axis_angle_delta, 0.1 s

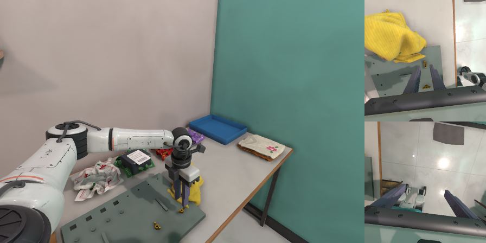R 416 -145 416, 0 0 -100, 0 -100 0, 128. L 433 417 88, 0 0 -100, 1 -100 0, 30. Base. Head 49 24. Camera 131 69 614, 60 69 -41, 75 -66 0

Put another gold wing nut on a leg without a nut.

right position: 0.0 0.0 0.0
left position: 0.0 0.0 0.0; rotation: 0.81 -0.58 0.00 0.5
base: 0.0 0.0 0.0
